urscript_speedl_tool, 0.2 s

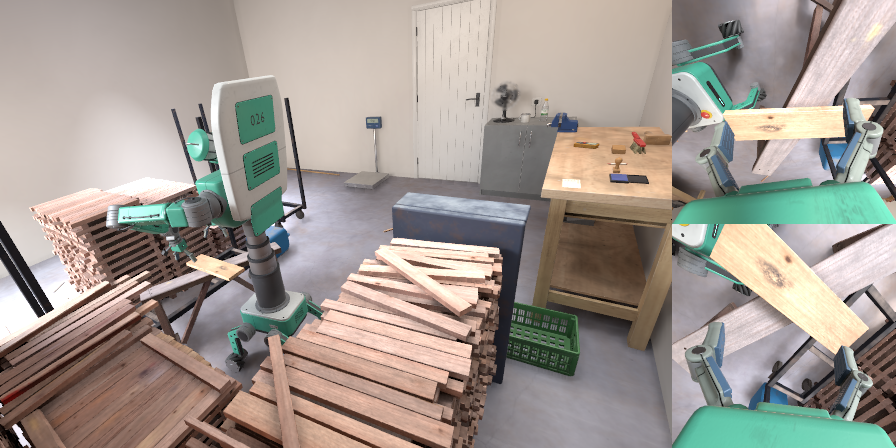R -839 871 1809, -4 99 -12, -99 -3 12, 116. L -953 903 1610, 8 99 13, -92 2 39, 116. Base. Camera 1568, -5 43 90, 99 11 0

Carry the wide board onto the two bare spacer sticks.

speedl(in_tool([-0.142, -0.008, 0.165, -0.09, 0.07, 0.99]), a=5) # right
rq_move(0) # right
speedl(in_tool([-0.122, 0.051, 0.134, 0.03, -0.03, 0.39]), a=5) # left
rq_move(0) # left
set_base([0.000, 0.000, 0.00])
